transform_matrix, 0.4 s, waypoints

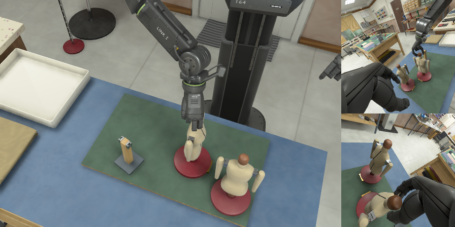R 532 -140 291, -23 -5 -97, 95 20 -24, 36, tips 12 15 105, 20 64 106, 5 63 105, -9 34 53, -18 33 47. L 433 188 464, -18 -26 -95, -82 57 0, 24, tips 12 -14 104, 13 -64 106, 5 -37 62, -8 -34 56, -18 -33 50. Base. Camera 1134 -91 1149, -57 -12 -81, -20 98 0
right matrix: -0.203 0.951 -0.234 0.532 0.979 0.196 -0.053 -0.140 -0.005 -0.240 -0.971 0.291; gripper: 0.036; thumb: 0.012 0.015 0.105; index: 0.020 0.064 0.106; middle: 0.005 0.063 0.105; ring: -0.009 0.034 0.053; little: -0.018 0.033 0.047
left matrix: -0.546 -0.819 -0.178 0.433 -0.778 0.574 -0.257 0.188 0.312 -0.002 -0.950 0.464; gripper: 0.024; thumb: 0.012 -0.014 0.104; index: 0.013 -0.064 0.106; middle: 0.005 -0.037 0.062; ring: -0.008 -0.034 0.056; little: -0.018 -0.033 0.050
base: 0.000 0.000 0.000

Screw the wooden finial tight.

right matrix: -0.940 0.331 -0.079 0.533 0.340 0.916 -0.211 -0.139 0.003 -0.225 -0.974 0.292; gripper: 0.035; index: 0.020 0.063 0.106; ring: -0.009 0.034 0.055; little: -0.018 0.033 0.048
left matrix: -0.546 -0.819 -0.178 0.433 -0.778 0.574 -0.256 0.189 0.312 -0.001 -0.950 0.464
